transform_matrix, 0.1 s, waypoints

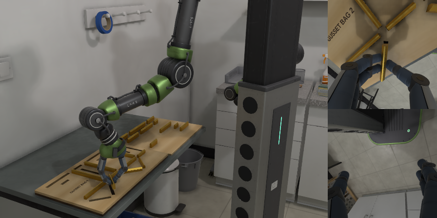R 71 -221 805, -28 0 -96, 96 0 -28, 126, tips 0 -75 146, 12 74 147, -12 74 147. L 123 575 861, 4 10 -99, -41 -91 -10, 3, tips 0 13 144, 12 -8 146, -12 -7 146. Base. Camera -803 1182 1484, 69 -64 -32, -68 -73 -1
right matrix: 0.001 0.960 -0.279 0.071 1.000 -0.001 -0.002 -0.221 -0.003 -0.279 -0.960 0.805; gripper: 0.126; thumb: 0.000 -0.075 0.146; index: 0.012 0.074 0.147; middle: -0.012 0.074 0.147
left matrix: 0.911 -0.410 0.044 0.123 -0.413 -0.906 0.095 0.575 0.001 -0.105 -0.994 0.861; gripper: 0.003; thumb: 0.000 0.013 0.144; index: 0.012 -0.008 0.146; middle: -0.012 -0.007 0.146
base: 0.000 0.000 0.000

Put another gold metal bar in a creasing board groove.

right matrix: 0.001 0.961 -0.277 0.071 1.000 -0.001 -0.002 -0.220 -0.003 -0.277 -0.961 0.805
left matrix: 0.905 -0.423 0.047 0.123 -0.425 -0.900 0.096 0.575 0.002 -0.107 -0.994 0.859; gripper: 0.000; thumb: 0.000 -0.013 0.129; index: 0.012 0.014 0.135; middle: -0.012 0.015 0.133
base: 0.000 0.000 -0.001
